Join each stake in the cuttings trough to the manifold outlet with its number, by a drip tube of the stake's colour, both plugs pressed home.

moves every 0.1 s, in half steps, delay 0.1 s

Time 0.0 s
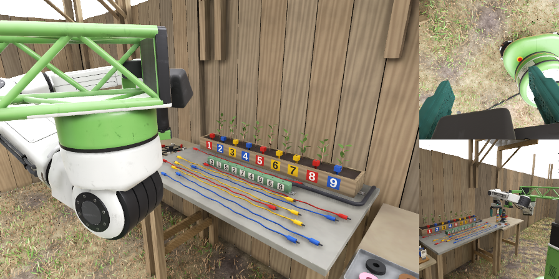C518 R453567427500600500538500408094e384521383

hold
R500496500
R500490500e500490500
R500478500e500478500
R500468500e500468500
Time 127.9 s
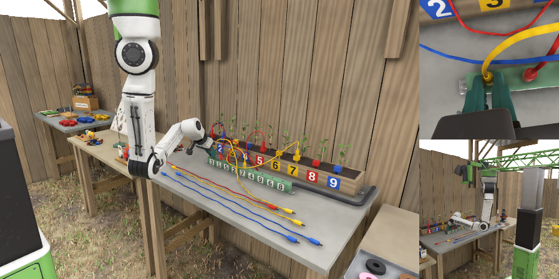C518 R501620557542577548575500434011e439589456

R497542497
R493534496
R495534497
R497536495
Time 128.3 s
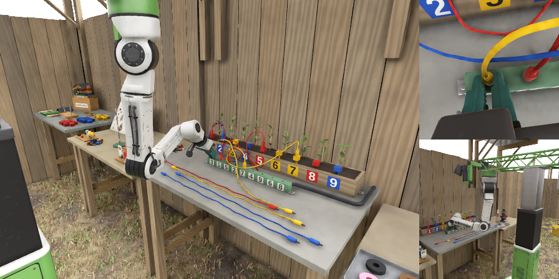C518 R501621557543576549575500434012e436589456

hold
R495532497
R497516497
R499500498492500506500
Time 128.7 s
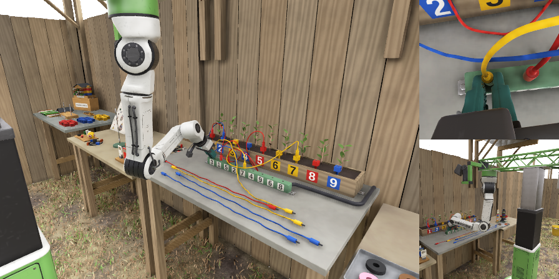C518 R501622557543576549575500434012e436589456

R499496498
hold
hold
R499496498500500500512
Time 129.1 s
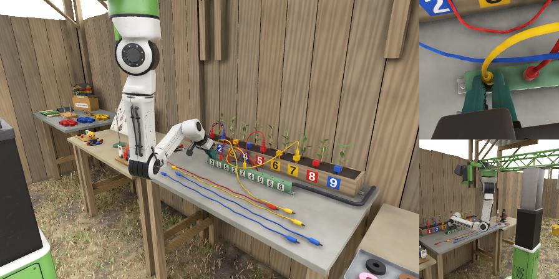C518 R501622557541578547575500434012e439589456

hold
hold
hold
hold
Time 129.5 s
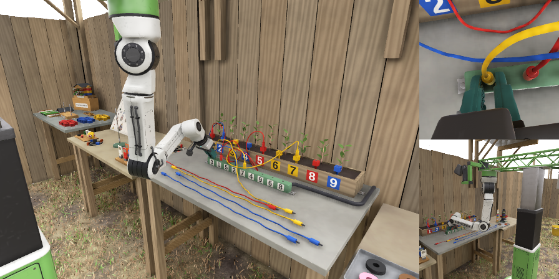C518 R501621557541578547575500434021e439589456

hold
R500498500
R495492495
R491484487
R477468476e458496494
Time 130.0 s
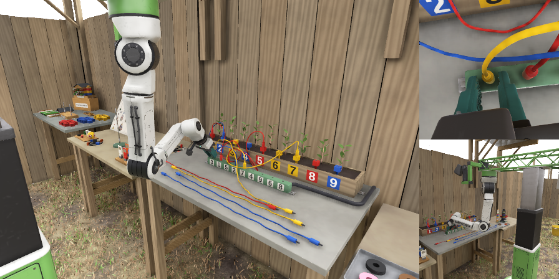C518 R501620556541578547575500434024e438589456

R468452463e443492490
R462438454498500500500
R465430448494500499520
R479430442487500493500
